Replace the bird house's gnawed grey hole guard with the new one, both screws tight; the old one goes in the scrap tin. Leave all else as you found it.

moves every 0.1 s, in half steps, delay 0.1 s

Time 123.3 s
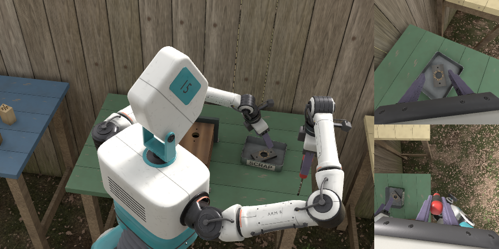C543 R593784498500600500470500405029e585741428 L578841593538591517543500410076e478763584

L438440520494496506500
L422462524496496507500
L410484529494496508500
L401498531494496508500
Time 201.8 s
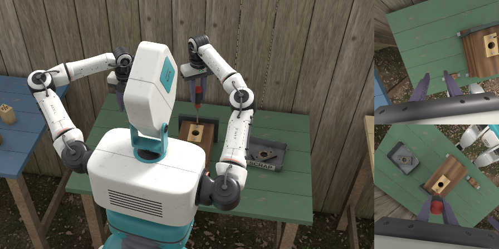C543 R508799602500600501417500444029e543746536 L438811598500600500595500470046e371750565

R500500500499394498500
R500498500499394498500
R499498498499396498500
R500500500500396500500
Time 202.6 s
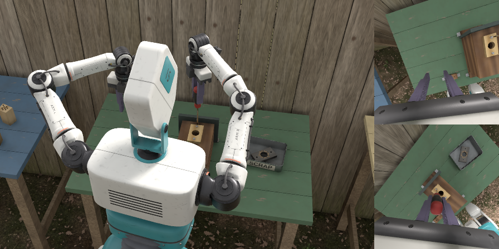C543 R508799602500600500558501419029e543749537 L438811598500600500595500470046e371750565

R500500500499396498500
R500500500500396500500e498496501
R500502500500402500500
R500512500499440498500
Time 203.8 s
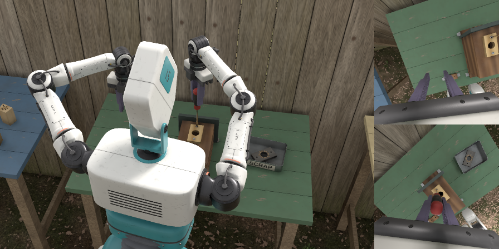C543 R508801602499600501545501411029e543749537 L438811598500600500595500470046e371750565

R502508499498606501500
R502508499498606501500
R502508499498606501500
R504508499498608501500
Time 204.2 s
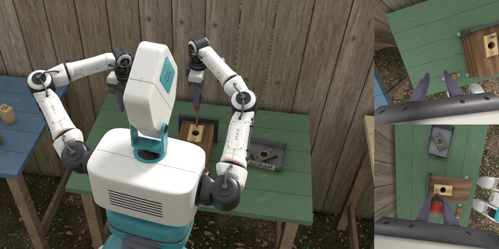C543 R508801602499600501459501409029e544748536 L438811598500600500595500470046e371750565

R501508497498608501500
R501508497498606501500
R501508497498606501500e495490497
R501508497496606501500e492488496
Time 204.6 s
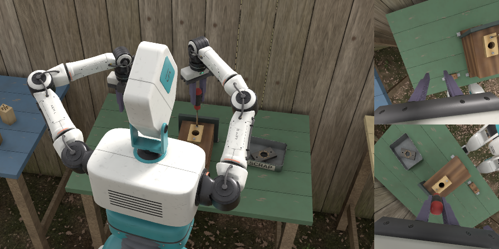C543 R508801602500600502406500467029e544746536 L438811598500600500595500470046e371750565

R501508497496606501500
R499508498498606501500
R499508498498606501500
R499508498496606501500
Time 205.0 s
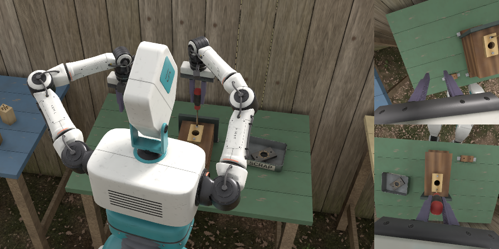C543 R508801602500600502410499544029e543743535 L438811598500600500595500470046e371750565

R499508498496608501500
R499508496498608501500
R499508496499606503500
R499506498499606503500
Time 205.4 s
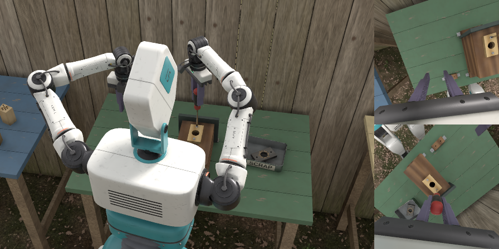C543 R508801602501600502470499595029e542742534 L438811598500600500595500470046e371750565

R499506498499598503500
R497506499498562501500
hold
hold
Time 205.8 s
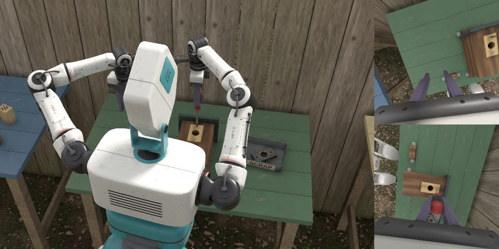C543 R508801602501600501516499599029e541741534 L438811598500600500595500470046e371750565

R499506498499502503500
hold
hold
R497494499
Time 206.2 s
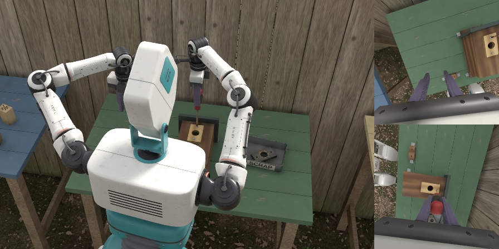C543 R508801602501600501516499599029e541741534 L438811598500600500595500470046e371750565

R497484499498494501500
R499482498498456501500
R500492500500416500500
R501500502500400500500
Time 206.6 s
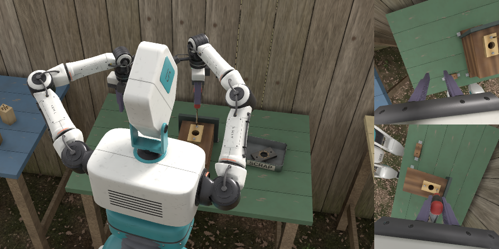C543 R508799602500600500483500599029e541741534 L438811598500600500595500470046e371750565

R501500502499396498500
R500500500499396498500
R500498500500396500500
R502500499500396500500
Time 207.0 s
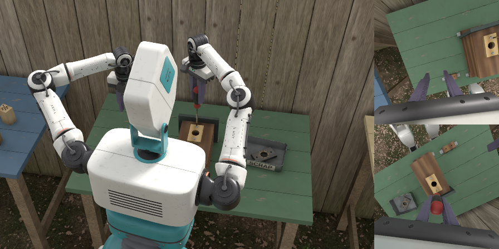C543 R508799602501600500424500565029e541743535 L438811598500600500595500470046e371750565

R500500500500396500500
R498500501500396500500
R500500500500396500500
R500500500500396500500
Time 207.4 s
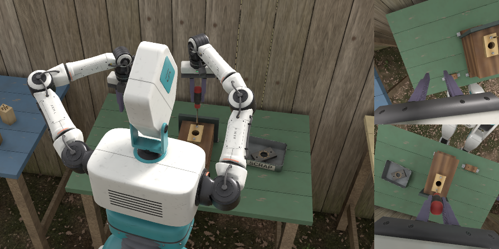C543 R508799602500600501402500481029e542745536 L438811598500600500595500470046e371750565

R500500500500396500500
R500500500500394500500e500500500
R500500500501394497500
R500498500501396497500
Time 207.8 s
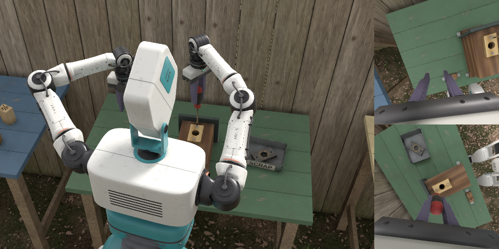C543 R508799602500600501446501416029e542746536 L438811598500600500595500470046e371750565

R499500498500396500500
R500500500498396501500
R500500500499396498500
R500500500499396498500
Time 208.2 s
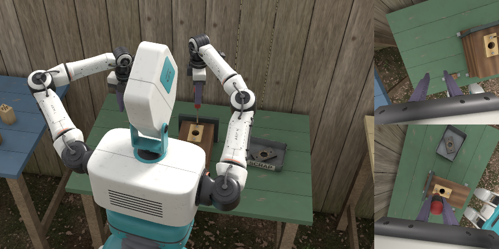C543 R508799602500600501522501402029e543747537 L438811598500600500595500470046e371750565

R500500500499396498500
R500500500500396500500
R500498500500396500500
R500498500499396498500
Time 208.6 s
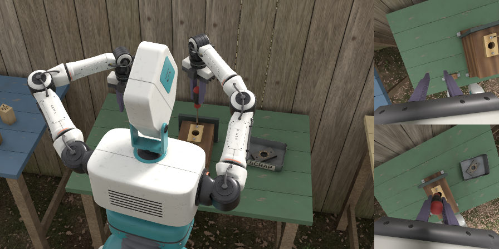C543 R508799602499600500585501447029e543749537 L438811598500600500595500470046e371750565

R500502500499402498500
R500514500499438498500
R500524500500486500500
R500516500500542500500
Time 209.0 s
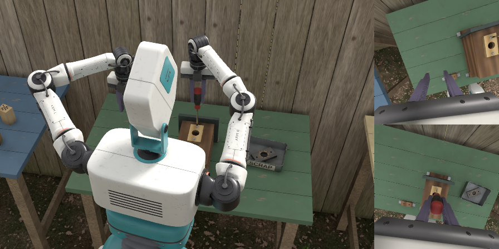C543 R508801602500600500600500490029e543751538 L438811598500600500595500470046e371750565

R500508500500584500500
R500508500500602500500
R502508499501606502500
R502508499501606502500
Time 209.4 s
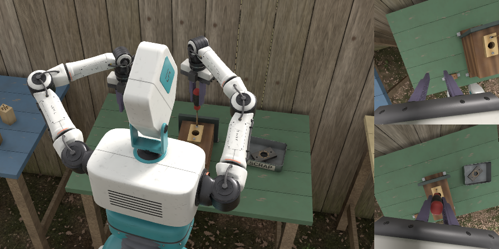C543 R508801602500600501576500436029e543750537 L438811598500600500595500470046e371750565

R503508501498606501500e499494496
R501508502498608501500e497490497
R502508499498608501500
R502508499498606501500
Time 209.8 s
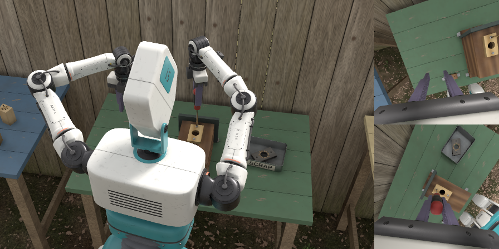C543 R508801602499600501497501400029e544748537 L438811598500600500595500470046e371750565

R502508499498606501500
R501508497498606501500
R501508497498606501500
R501508497498606501500
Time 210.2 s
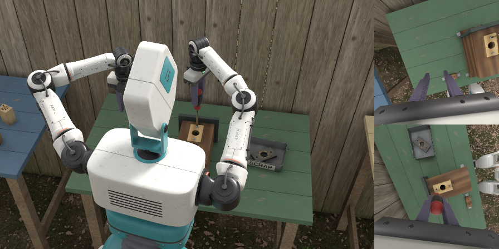C543 R508801602499600502426501432029e544747536 L438811598500600500595500470046e371750565

R501508497498608501500
R501508497498608501500
R499508498496606501500
R499508498496606501500
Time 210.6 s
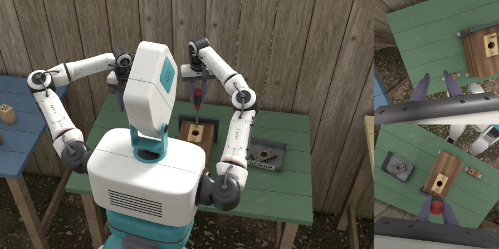C543 R508801602500600502400500506029e544745536 L438811598500600500595500470046e371750565

R499508498496606501500
R499508498498606501500e492490496
R499506498498606501500e492490496
R499506498498606501500
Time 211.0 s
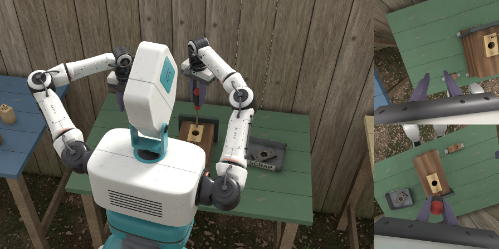C543 R508801602500600502435499576029e542743535 L438811598500600500595500470046e371750565

R499506498499606503500
R499506498499606503500
R499506498499600503500
R497506499498562501500
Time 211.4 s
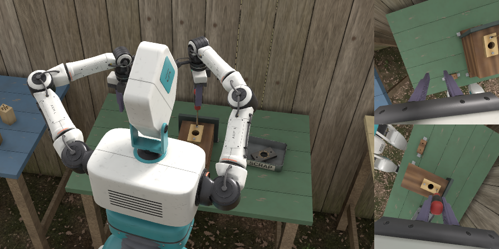C543 R508801602500600501507499600029e542741534 L438811598500600500595500470046e371750565

R497506499498522501500
hold
hold
R499494498
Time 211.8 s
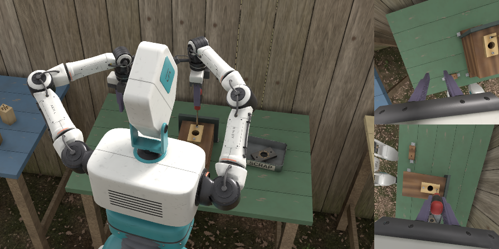C543 R508801602501600501516499599029e541741534 L438811598500600500595500470046e371750565

R499484498498494501500
R499482498498456501500
R498492501500416500500
R500500500499400498500
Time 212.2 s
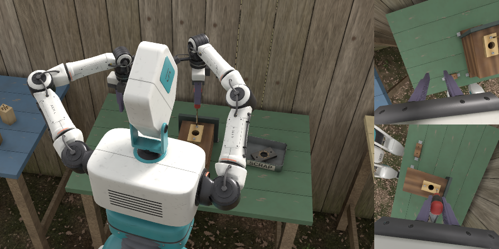C543 R508799602500600500483500599029e541742535 L438811598500600500595500470046e371750565

R500500500499396498500
R500500500500396500500
R503500501500396500500
R500500500500396500500
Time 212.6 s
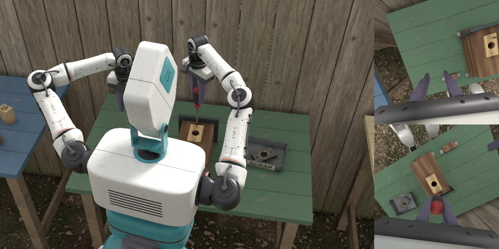C543 R508799602500600500418500557029e541744535 L438811598500600500595500470046e371750565

R498500501500396500500
R498498501500396500500e501500497
R500498500500396500500
R500498500500396500500
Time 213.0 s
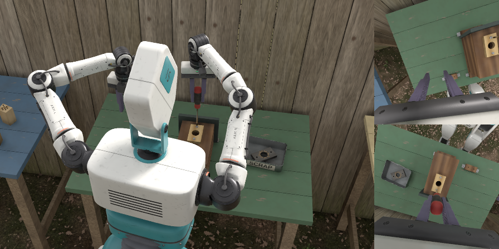C543 R508799602500600501400500491029e542744536 L438811598500600500595500470046e371750565

R500500500500396500500
R500500500499396498500
R500500500499394498500
R500500500500394500500
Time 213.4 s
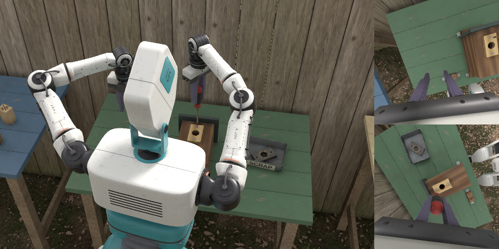C543 R508799602500600500445500416029e542746536 L438811598500600500595500470046e371750565

R500500500500396500500
R499500498500396500500
R500500500499396498500
R500500500499396498500
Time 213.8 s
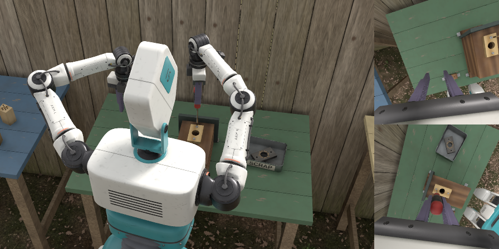C543 R508799602500600500522500402029e542748537 L438811598500600500595500470046e371750565

R500500500500396500500
R500500500500396500500
R500500500499396498500
R500500500499396498500
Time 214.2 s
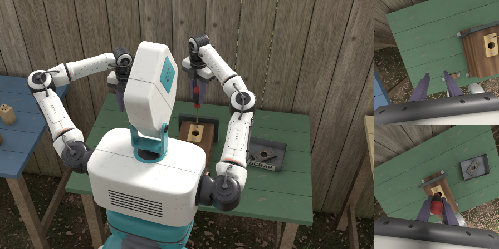C543 R508799602500600500585500448029e542749537 L438811598500600500595500470046e371750565

R500502500500402500500
R500512500500440500500
R500522500500486500500
R500518500500540500500
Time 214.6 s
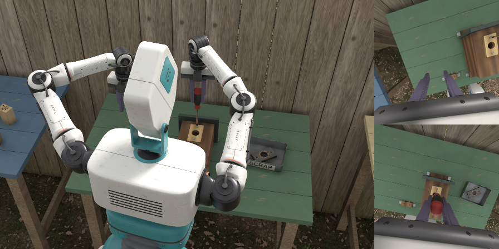C543 R508801602500600500599500490029e543751538 L438811598500600500595500470046e371750565

R500508500500584500500
R500508500500602500500
R502508499499606503500
R502508499499608503500e503492497
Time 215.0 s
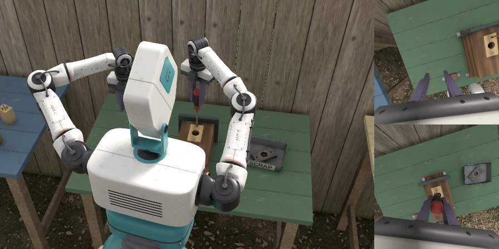C543 R508801602500600501577501436029e543750537 L438811598500600500595500470046e371750565

R502508499498608501500
R500508500498606501500
R502508499498606501500
R502508499498606501500
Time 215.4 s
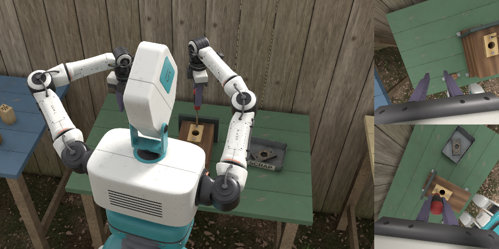C543 R508801602499600501497501400029e544748537 L438811598500600500595500470046e371750565

R502508499498606501500
R501508497497606499500
R501508497497608499500
R501508497498608501500
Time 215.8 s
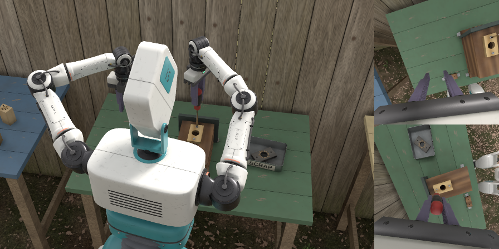C543 R508801602499600502426501433029e544747536 L438811598500600500595500470046e371750565

R501508497498606501500
R501508497498606501500
R501508497498606501500
R501508497496606501500e493490498
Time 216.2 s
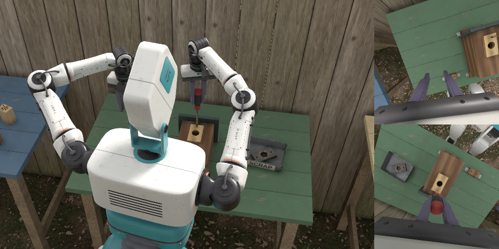C543 R508801602500600502400500506029e544746536 L438811598500600500595500470046e371750565

R499508498496606501500
R499508498498606501500
R499508498498606501500
R499508498499608503500
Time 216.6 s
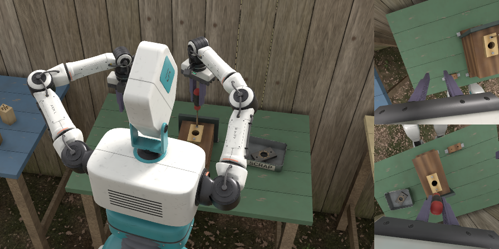C543 R508802602500600502435499576029e543743535 L438811598500600500595500470046e371750565

R499506498499608503500
R499506498498606501500
R499506498498598501500
R499506498498562501500
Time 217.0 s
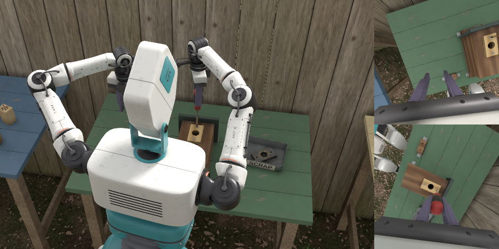C543 R508802602501600501498499600029e542742535 L438811598500600500595500470046e371750565

hold
R499506498498504501500
R499506498498502501500
hold
R499504498
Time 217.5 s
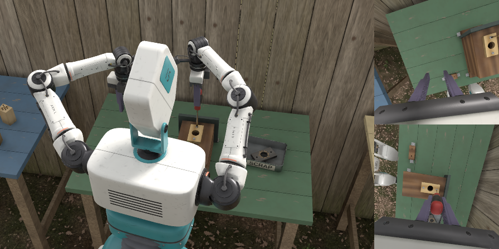C543 R508802602501600501516499599029e541741534 L438811598500600500595500470046e371750565

R499494498
R499484498498494501500
R499484498498456501500
R500492500500416500500
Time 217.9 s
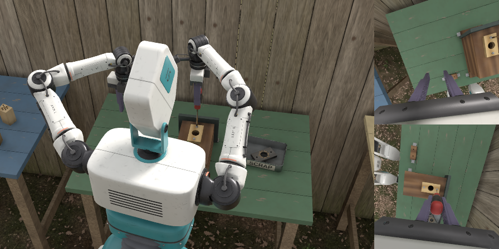C543 R508799602500600500502500600029e541741535 L438811598500600500595500470046e371750565

R500500500499400498500
R501500502500396500500
R498498501500396500500
R500498500502396499500
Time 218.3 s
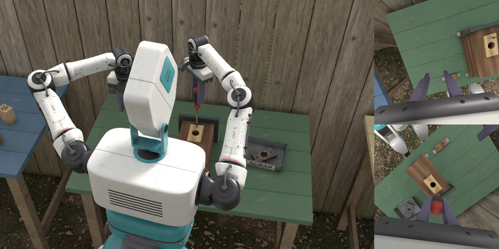C543 R508799602500600500431500572029e541743535 L438811598500600500595500470046e371749565

R500500500500396500500
R500500500500396500500
R500500500500396500500
R500500500499396498500
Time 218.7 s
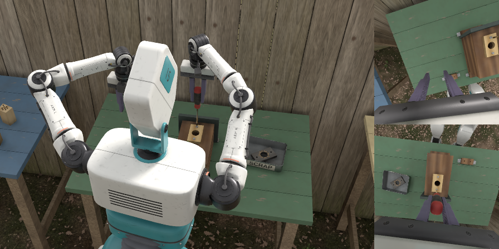C543 R508799602500600501400500501029e542745536 L438811598500600500595500470046e371749565

R500500500499396498500
R498500501500394500500
R500500500500394500500e500500500
R500500500500396500500
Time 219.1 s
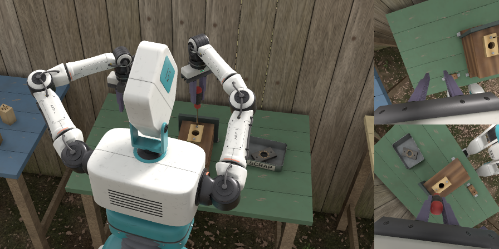C543 R508799602500600500430500429029e542746536 L438811598500600500595500470046e371750565

R500498500500396500500
R500500500500396500500 L500500500
R500500500499396498500
R500500500499396498500
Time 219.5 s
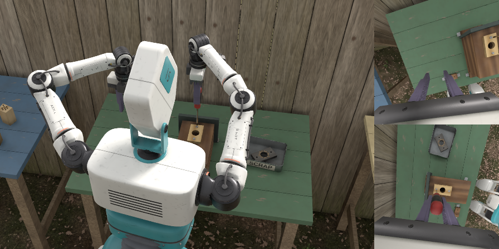C543 R508799602500600500502500400029e542747537 L438811598500600500595500470046e371750565

R499500498500396500500
R500500500500396500500
R500498500499396498500
R500500500499394498500
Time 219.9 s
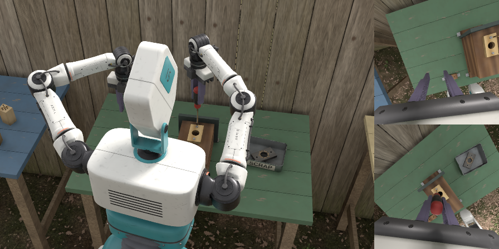C543 R508799602500600500573500432029e542749537 L438811598500600500595500470046e371750565

R500500500500394500500
R502502499500404500500
R500512500499440498500
R500522500500486500500
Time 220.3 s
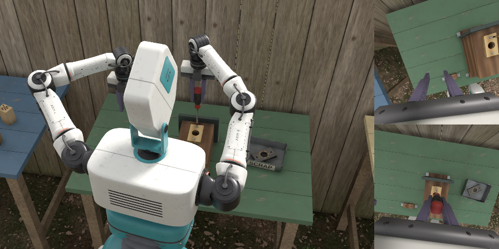C543 R508800602500600500600500491029e543750538 L438811598500600500595500470046e371750565

R500516500500544500500
R500506500500588500500
R500506500500606500500
R502506499500604500500
